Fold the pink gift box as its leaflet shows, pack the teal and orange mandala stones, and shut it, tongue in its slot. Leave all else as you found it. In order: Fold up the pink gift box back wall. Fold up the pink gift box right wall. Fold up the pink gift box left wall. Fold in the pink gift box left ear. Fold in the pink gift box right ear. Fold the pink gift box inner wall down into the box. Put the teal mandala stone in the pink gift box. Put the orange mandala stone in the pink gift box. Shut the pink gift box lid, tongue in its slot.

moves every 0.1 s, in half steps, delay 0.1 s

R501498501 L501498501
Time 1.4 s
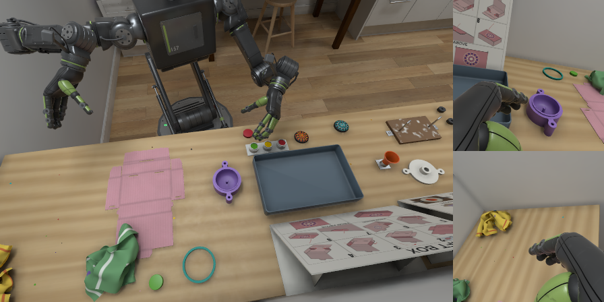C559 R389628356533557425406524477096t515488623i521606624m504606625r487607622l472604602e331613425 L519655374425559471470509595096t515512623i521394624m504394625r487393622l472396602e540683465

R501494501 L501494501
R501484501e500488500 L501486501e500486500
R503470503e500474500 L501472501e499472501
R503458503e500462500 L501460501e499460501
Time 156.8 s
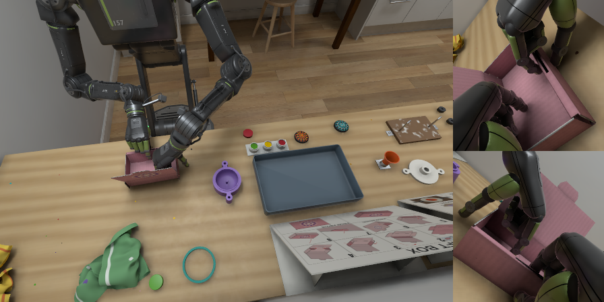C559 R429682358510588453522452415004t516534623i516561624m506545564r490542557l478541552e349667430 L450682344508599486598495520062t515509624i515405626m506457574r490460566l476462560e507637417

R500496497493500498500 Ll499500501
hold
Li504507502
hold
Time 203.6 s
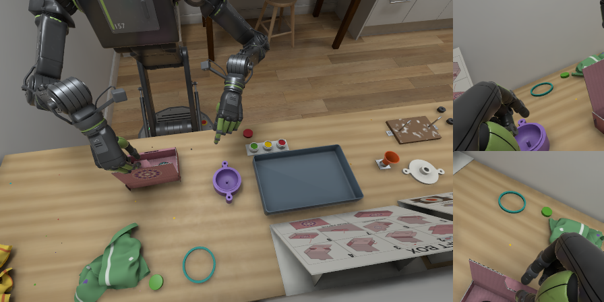C559 R437641329526593526520521404000t515536624i516558625m506544575r490541566l478539560e363626379 L490651359466585460492540592040t515491624i514415625m506456574r490460566l479461560e529648467

R500514492
R499514496499498499500
R497514500
R497514503
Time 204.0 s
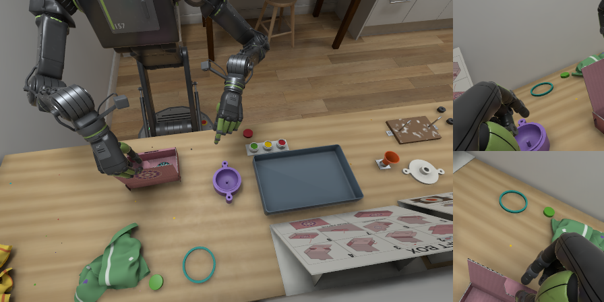C559 R438645328526593526521521405001t515536624i516558625m506544575r490541566l478539560e363627379 L490651359466585460492539592040t515491624i514415625m506456574r490460566l479461560e529648467

R497514503496500501500
R497512503492500500500
R496514504490500498500
R496516504489500497500
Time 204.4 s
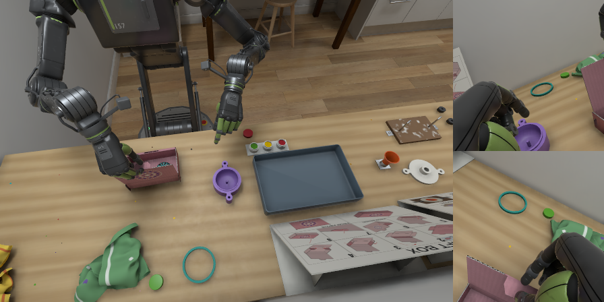C559 R438647328526594522522516404001t515534624i516557625m506544575r490541566l478539560e362629381 L490651359466585460492540592040t515491624i514415625m506456574r490460566l479461560e529648467

R496518504489500497500t500501500i499502501
R497512503489500497500t500502500
R498510504487500498500
R498508504487500498500i500499500
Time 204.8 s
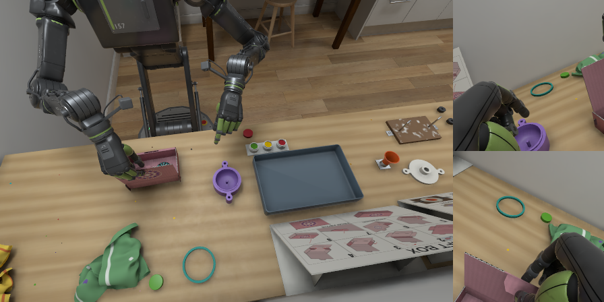C559 R438650328528595514522508403001t515535625i516559626m506544575r490541566l478539560e359633383 L490651359466585460492539592040t515491624i514415625m506456574r490460566l479461560e529648467

hold
hold
hold
R499500501
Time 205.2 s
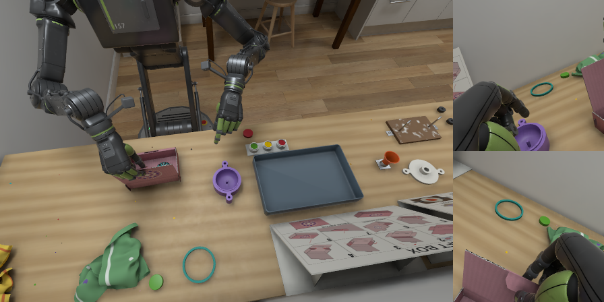C559 R438651328529595510522504402001t515535625i516559626m506544575r490541566l478539560e358635384 L490651359466585460492540592040t515491624i514415625m506456574r490460566l479461560e529648467

Rt499501499
hold
hold
hold
hold
